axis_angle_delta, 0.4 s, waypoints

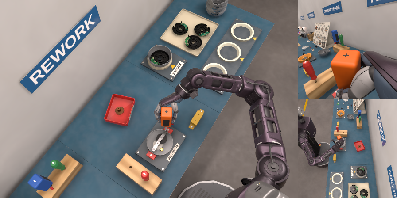R 464 -103 226, -42 64 -65, 83 56 2, 37, tips 10 14 104, 18 63 105, 4 63 106, -11 64 103, -24 64 92. Base. Camera 254 179 1177, 31 -29 -91, -76 -65 -4

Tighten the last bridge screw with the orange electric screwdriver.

position: 0.2 -0.1 0.6; rotation: -0.02 -0.10 1.00 5.9; gripper: 2.2; thumb: 0.5 2.7 -0.6; index: 0.0 -1.2 -0.3; middle: 0.1 -0.8 -0.2; ring: 0.0 -0.5 0.0; little: 0.1 -0.2 0.0
base: 0.0 0.0 0.0
